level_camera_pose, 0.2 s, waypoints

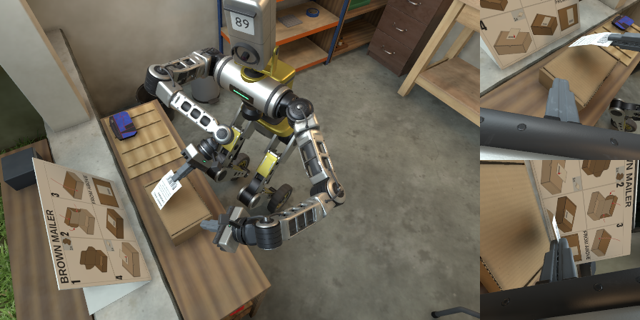R -191 770 476, -73 47 -50, -39 -89 -26, 0. L -82 752 309, -78 53 32, 38 0 92, 0. Base. Camera 1681, 2 81 58, 100 -2 0
R452693369427547450461411474000 L479688327422553532538500592000 B500500500

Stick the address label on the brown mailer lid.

hold
